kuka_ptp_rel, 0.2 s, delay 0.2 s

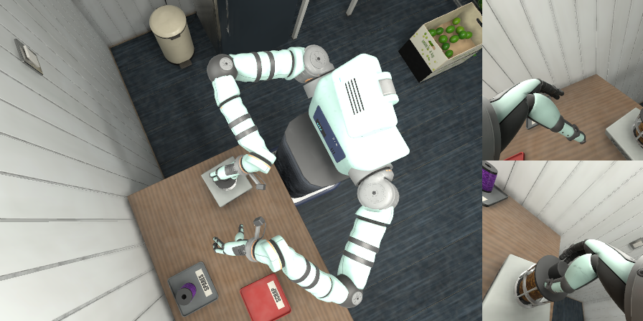R joints 110 39 -84 114 102 -117 153, 475 -18 168, 13 -3 -99, 95 -27 13, 47, tips 18 11 105, 18 71 105, 3 71 106. L joints 65 62 -27 111 98 -94 98, 534 161 242, 3 -49 -87, -100 -7 0, 78, tips 13 6 105, 18 -84 106, 3 -85 105. Torso joints 248. Camera 474 140 1154, -7 -19 -98, -92 40 -1

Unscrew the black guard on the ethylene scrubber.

R: PTP_REL {A1 -0.84, A2 0.46, A3 2.32, A4 -2.64, A5 2.56, A6 1.88, A7 -4.53}
R: GRIP(58.0)
R: SET_thumb({thumb_x -2.5, thumb_y -1.0, thumb_z -1.0})
L: PTP_REL {A1 -0.03, A2 0.05, A3 0.02, A4 0.08, A5 0.01, A6 0.01, A7 0.04}
L: GRIP(78.1)
